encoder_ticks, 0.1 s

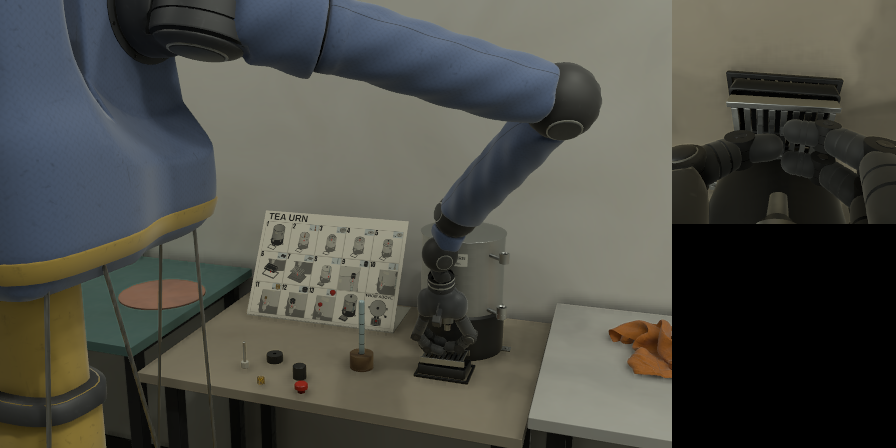R joints 71 50 -114 94 -36 -24 28, 745 -354 57, 29 5 -96, -15 99 0, 0, tips 0 -13 159, 15 9 161, -15 8 160. Torso joints 922. Base. Camera -774 -907 779, 85 46 -26, 48 -88 -1
2856,2613,747,3117,1637,1778,2368,0,0,-13,159,15,9,161,-15,8,160,922,0,0,2048

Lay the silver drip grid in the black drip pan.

2850,2616,743,3128,1660,1743,2358,0,0,-6,155,15,2,157,-15,2,157,922,0,0,2048
